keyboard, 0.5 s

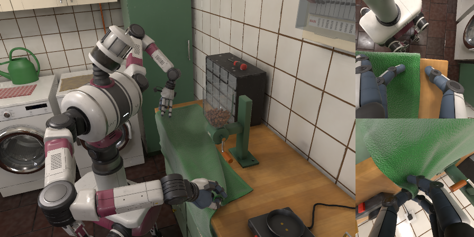R 103 700 675, 63 63 46, -20 -44 88, 0, tips 0 -4 145, 23 -6 143, 0 13 149, -23 -6 143. L -142 741 1439, -39 91 -16, -30 4 95, 42, tips 0 31 144, 23 -97 134, 0 -28 146, -23 -101 131. Camera 1640, -3 49 87, 100 6 0

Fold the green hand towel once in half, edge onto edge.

L> d2 s3 x24 thumb 0 -11 -2 index 0 4 4 middle 0 19 -4 ring 0 7 6
